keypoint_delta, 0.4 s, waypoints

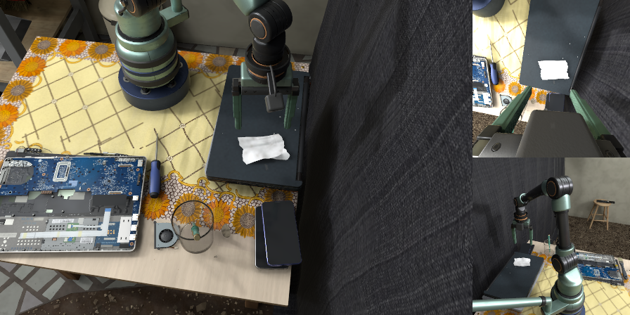R 40 616 467, 0 100 0, 100 0 0, 80. Camera 802, -1 85 53, 100 2 0

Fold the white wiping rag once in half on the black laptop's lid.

done
